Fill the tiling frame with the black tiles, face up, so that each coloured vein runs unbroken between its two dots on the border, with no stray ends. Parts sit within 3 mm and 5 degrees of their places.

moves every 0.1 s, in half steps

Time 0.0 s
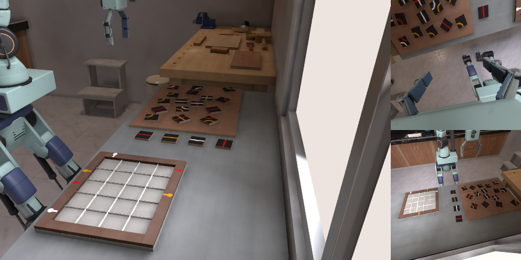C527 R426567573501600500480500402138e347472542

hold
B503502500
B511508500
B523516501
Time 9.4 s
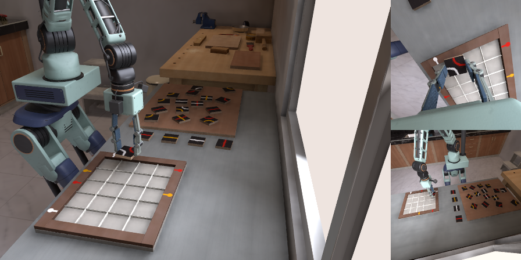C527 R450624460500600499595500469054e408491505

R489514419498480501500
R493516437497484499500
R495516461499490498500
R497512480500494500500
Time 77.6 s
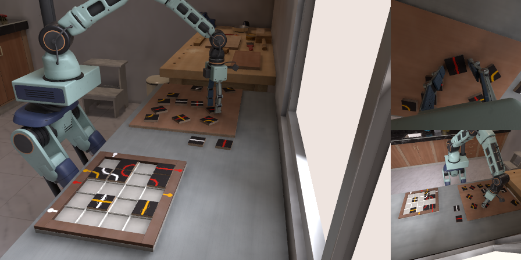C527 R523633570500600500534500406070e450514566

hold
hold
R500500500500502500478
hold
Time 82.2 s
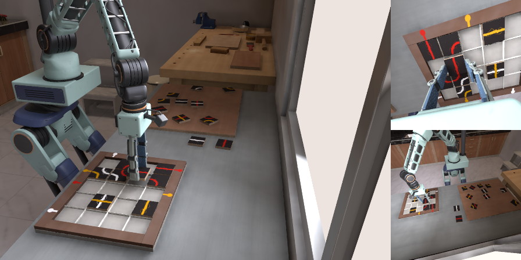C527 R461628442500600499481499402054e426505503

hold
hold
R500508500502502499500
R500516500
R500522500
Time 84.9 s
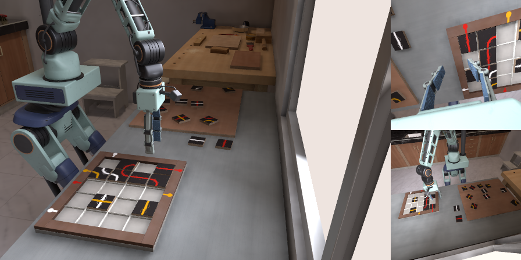C527 R470622471500600499484499401070e426494520

R529492602501496502500
R529494602
R531494602502496499500
R531496602502496499500
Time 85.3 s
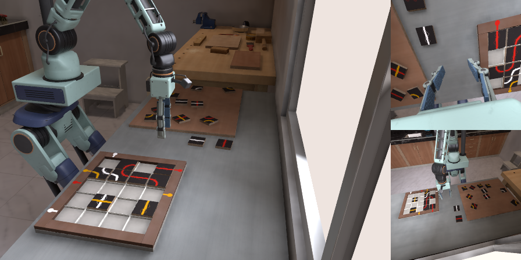C527 R477620493500600499487499401070e426490532

R529498602503496501500
R529498602501496502500
R529498602500496500500
R531500602
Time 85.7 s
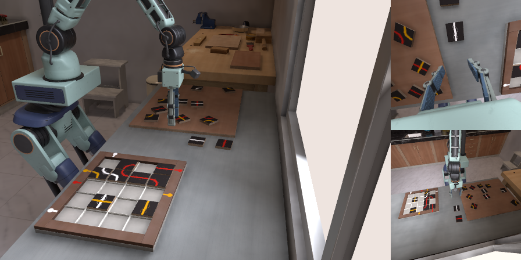C527 R483620516500600499490499401070e427488542

R531502602502496499500
R531502602
R528502600500496500500
R528504600500496500500e511508551
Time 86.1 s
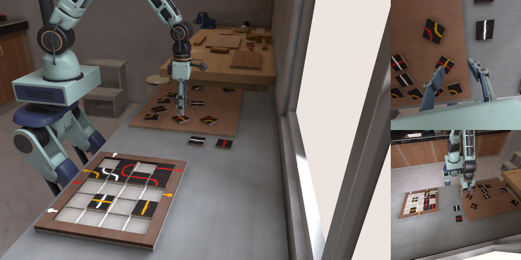C527 R490620538500600499492499400070e428489552

R530506600502496499500e513512550
R531506602502496499500e514514546
R529508604500496500500
R530508600500496500500
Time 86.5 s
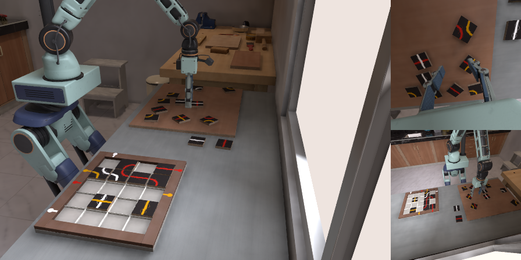C527 R497622560500600499495499400070e432492563

R530512600
R529514596502496499500
R525518593
R522520575500496500500
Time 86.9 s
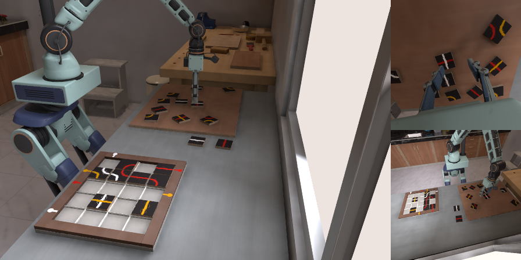C527 R503625580499600500498500400070e435498573

R516522554
R511520532501498497500
R505516515
hold
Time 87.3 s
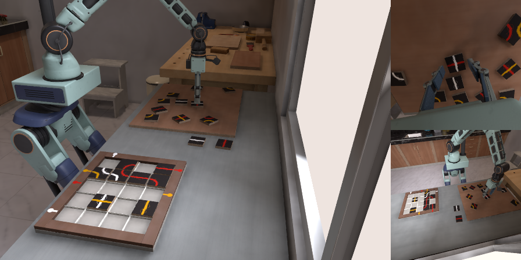C527 R505629587500600500499500400070e438502577

R501504502
R500500500
hold
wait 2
R500512500
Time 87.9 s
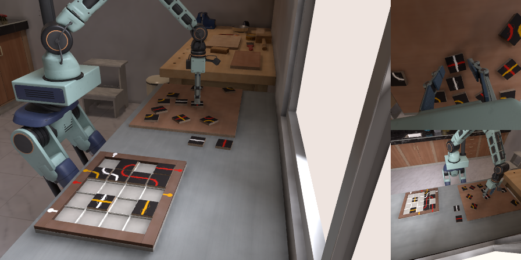C527 R505629587500600500499500400070e438502577

R502520499
R502520499
R500512500
hold
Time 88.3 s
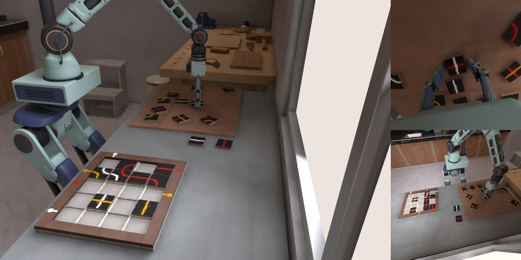C527 R505633587500600500499500400070e440504577

hold
R500500500500500500478
hold
hold
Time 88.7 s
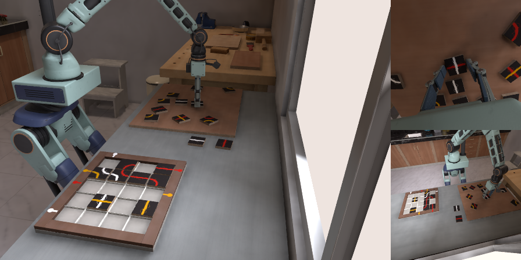C527 R505633587500600500499500400056e440504577

hold
hold
hold
R500484500500500500493
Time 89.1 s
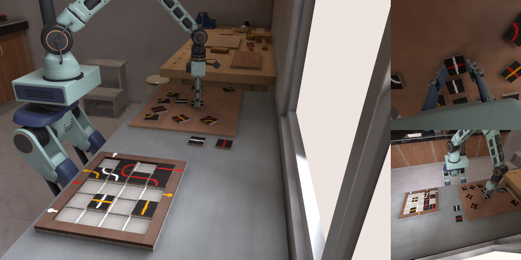C527 R505633587500600500499500400054e440504577

R498468494500498500500
R488460472500492500500
R479464446501484502500
R471472421501480502500
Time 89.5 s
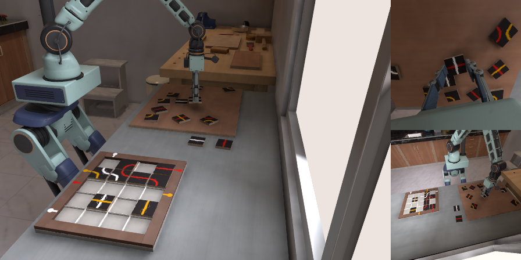C527 R502625579500600500507500400054e436498573

R466478406500476500500
R461484399500474500500
R461486397501474502500
R461490397499476503500
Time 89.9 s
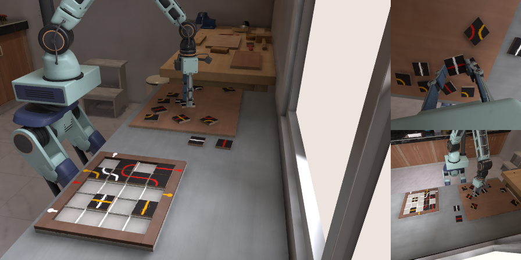C527 R493622557500600501526501403054e431491560

R461492399498476501500
R461494399500474500500
R461494397500474500500
R460496395498476501500
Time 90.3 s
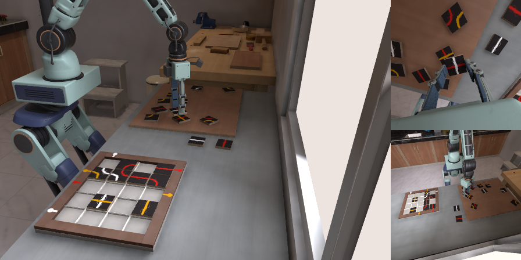C527 R485620535501600500544500410054e426486548

R461496399498476501500e481492458
R461498399501474502500e483496457
R461498399501474502500e483496451
R461498397500476500500e482498449
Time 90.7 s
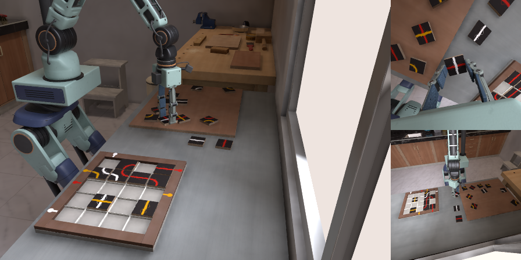C527 R476620512500600501560501420054e422485537

R461498399498476501500
R461500399498474501500
R463500398500474500500
R463502398500474500500
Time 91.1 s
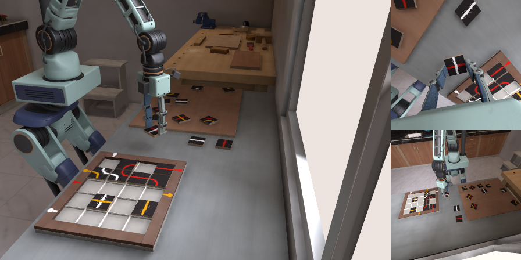C527 R467620490500600501574501433054e418486526

R461502399497476499500
R461504397497476499500
R461504399500474500500
R461506399500474500500
